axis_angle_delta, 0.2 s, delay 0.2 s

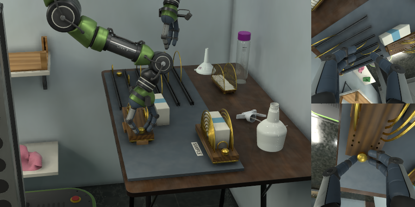R 397 -280 66, 0 0 -100, 93 38 1, 24, tips 0 -22 145, 12 20 146, -12 20 146. L 551 50 250, 0 0 -100, -53 -85 1, 31, tips 0 25 145, 12 -23 146, -12 -24 146. Base. Camera 180 -1815 888, 15 89 -43, 99 -17 1

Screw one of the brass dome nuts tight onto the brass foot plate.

right position: -0.1 0.0 0.0; rotation: -0.01 0.00 1.00 60.0; gripper: 2.3; thumb: 0.0 0.1 -0.1; index: 0.0 0.0 0.0; middle: 0.0 0.0 0.0
left position: 0.0 0.0 0.0; gripper: 3.1; thumb: 0.0 0.0 0.0; index: 0.0 0.1 0.0; middle: 0.0 0.0 0.0
base: 0.0 0.0 0.0
